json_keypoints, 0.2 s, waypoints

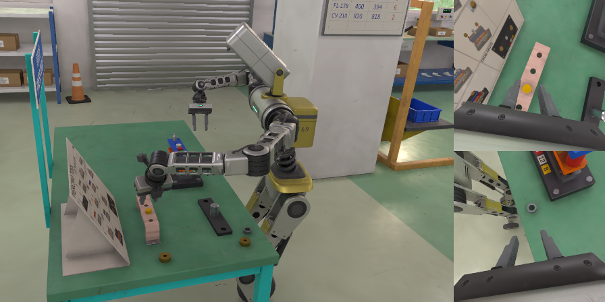R 292 -353 104, -2 47 -89, 100 5 0, 46. L 531 336 111, 17 -47 -87, -94 -35 0, 36. Base. Camera 505 1631 861, -16 -90 -40, -99 15 6
{"right": {"points": [294.5, -408.9, 210.0, 259.2, -354.6, 103.8, 324.6, -351.5, 103.8]}, "left": {"points": [510.6, 392.2, 214.7, 505.1, 326.6, 110.5, 557.6, 345.9, 110.6]}, "base": [0.0, 0.0, 0.000]}

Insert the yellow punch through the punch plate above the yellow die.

{"left": {"points": [511.6, 394.5, 201.2, 505.8, 328.7, 97.2, 558.4, 348.0, 97.1]}}
